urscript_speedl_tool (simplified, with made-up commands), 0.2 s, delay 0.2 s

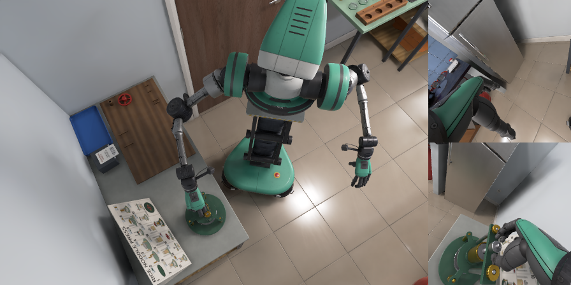R -132 1325 252, -1 100 -1, 31 0 -95, 33, tips 14 23 124, 24 71 126, 7 71 125, -10 40 63, -22 38 58. L 632 1489 430, 0 100 2, 1 -2 100, 96, tips 15 12 123, 21 -101 126, 4 -106 126, -13 -107 122, -28 -104 102. Base. Camera 1609, -5 92 39, 100 5 0

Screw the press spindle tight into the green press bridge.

right: speedl(in_tool([0.000, 0.000, 0.000, 0.00, 0.00, 0.00]), a=5)
right: rq_move(167)
right: set_thumb([0.000, 0.000, 0.000])
right: set_index([0.000, 0.000, 0.000])
right: set_middle([0.000, 0.000, 0.000])
right: set_ring([0.000, 0.000, 0.007])
right: set_little([0.000, 0.000, 0.000])
left: speedl(in_tool([0.000, 0.000, 0.000, 0.00, 0.00, 0.00]), a=5)
left: rq_move(0)
left: set_thumb([0.000, 0.000, 0.000])
left: set_index([0.000, 0.000, 0.000])
left: set_middle([0.000, 0.000, 0.000])
left: set_ring([0.000, 0.000, 0.000])
left: set_little([0.000, 0.000, 0.000])
set_base([0.000, 0.000, 0.00])
